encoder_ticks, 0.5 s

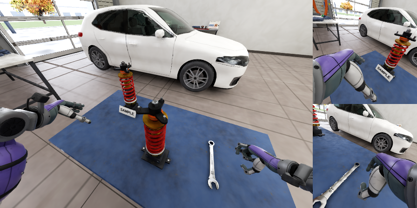R joints 108 87 -117 114 48 -11 58, 438 -305 780, 5 38 -92, 100 5 7, 24, tips 16 19 107, 17 74 108, 6 43 74, -10 40 66. L joints 19 35 36 138 39 -86 69, 437 373 951, 50 -40 -77, -62 -78 1, 96, tips 15 12 123, 21 -105 124, 4 -106 126, -12 -107 122. Torso joints 378. Base. Camera 186 15 1266, 75 14 -65, 18 -98 0
3280,3033,720,3344,2598,1928,2708,24,16,19,107,17,74,108,6,43,74,-10,40,66,2269,2451,2459,3623,2496,1067,2829,96,15,12,123,21,-105,124,4,-106,126,-12,-107,122,378,0,0,2048

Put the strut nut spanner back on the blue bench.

3180,3080,798,3396,2105,1845,3364,24,16,20,107,16,75,108,6,43,74,-10,40,66,2269,2451,2459,3623,2496,1067,2829,96,15,13,123,22,-106,124,4,-107,126,-12,-106,122,378,0,0,2048
